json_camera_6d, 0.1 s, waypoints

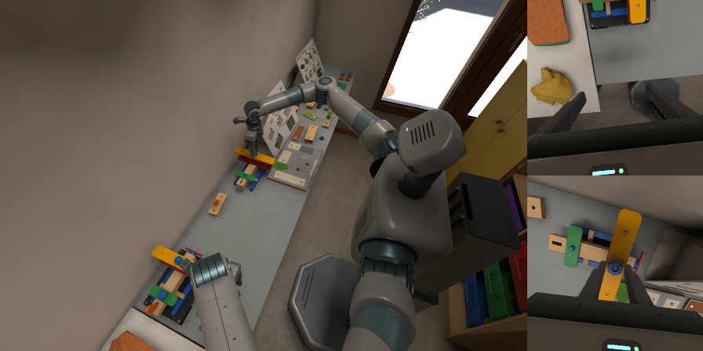R -49 -124 1306, 0 65 76, 30 -73 62, 41. L -101 364 682, 0 65 76, 36 -71 60, 128. Base. Camera 1052, 0 -65 -76
{"right": {"position": [-0.049, -0.124, 1.306], "rotation": [-0.955, -0.225, 0.193, 0.296, -0.726, 0.621], "gripper": 0.041}, "left": {"position": [-0.101, 0.364, 0.682], "rotation": [-0.932, -0.273, 0.240, 0.364, -0.709, 0.604], "gripper": 0.128}, "base": [0.000, 0.000, 0.000]}

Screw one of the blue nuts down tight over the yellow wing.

{"right": {"position": [-0.049, -0.123, 1.307], "rotation": [-0.953, -0.230, 0.197, 0.303, -0.724, 0.619], "gripper": 0.001}, "left": {"position": [-0.102, 0.365, 0.682], "rotation": [-0.932, -0.274, 0.239, 0.364, -0.709, 0.605], "gripper": 0.128}, "base": [0.000, 0.000, 0.000]}
